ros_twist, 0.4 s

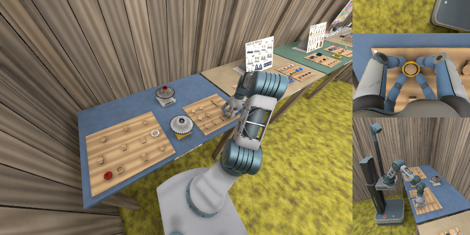R 459 -406 18, 0 0 -100, 54 84 0, 42, tips 0 -31 157, 30 0 156, 0 30 156, -30 0 156. Base. Camera 14 140 672, 62 -19 -76, -30 -95 0

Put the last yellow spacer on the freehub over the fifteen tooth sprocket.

twist: {linear: {x: 0.000, y: 0.000, z: 0.020}, angular: {x: 0.00, y: 0.00, z: 0.00}}
gripper: {position: 0.024}
thumb: {thumb_x: 0.000, thumb_y: 0.005, thumb_z: -0.001}
index: {index_x: -0.005, index_y: 0.000, index_z: -0.002}
middle: {middle_x: 0.000, middle_y: -0.005, middle_z: -0.001}
ring: {ring_x: 0.005, ring_y: 0.000, ring_z: -0.002}
cmd_vel: {linear: {x: 0.000, y: 0.000}, angular: {z: 0.000}}
